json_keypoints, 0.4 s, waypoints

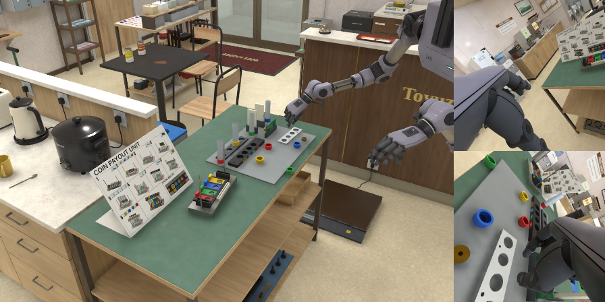R 461 -501 90, 21 -26 -94, 89 44 8, 14, tips 15 26 124, 22 66 125, 5 43 74, -11 40 66, -27 38 60. L 471 294 367, 34 -3 -94, -94 -3 -34, 96, tips 15 12 123, 26 -105 124, 5 -106 125, -16 -106 122, -40 -102 103. Base. Camera 1238 1239 1116, -20 -82 -53, -97 25 -3
{"right": {"points": [435.6, -469.3, 202.6, 446.0, -508.1, 88.3, 475.9, -493.3, 90.9], "thumb": [14.8, 26.3, 124.4], "index": [22.2, 66.2, 125.4], "middle": [5.0, 43.5, 74.3], "ring": [-11.3, 39.9, 66.2], "little": [-27.0, 37.6, 59.6]}, "left": {"points": [430.4, 297.7, 480.2, 416.0, 292.3, 347.8, 525.3, 295.3, 386.7], "thumb": [15.0, 12.0, 123.1], "index": [25.9, -105.4, 124.4], "middle": [5.0, -106.2, 125.3], "ring": [-16.1, -106.3, 121.7], "little": [-39.7, -102.0, 103.2]}, "base": [0.0, 0.0, 0.000]}

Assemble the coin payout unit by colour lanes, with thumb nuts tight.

{"right": {"points": [434.8, -467.8, 138.2, 445.7, -507.4, 24.2, 475.7, -492.8, 26.9], "thumb": [14.7, 26.5, 124.4], "index": [22.1, 66.3, 125.4], "ring": [-11.3, 39.9, 65.7], "little": [-27.1, 37.6, 58.9]}, "left": {"points": [430.2, 297.6, 480.0, 415.8, 292.0, 347.6, 525.1, 295.0, 386.4]}, "base": [0.3, 0.0, 0.000]}
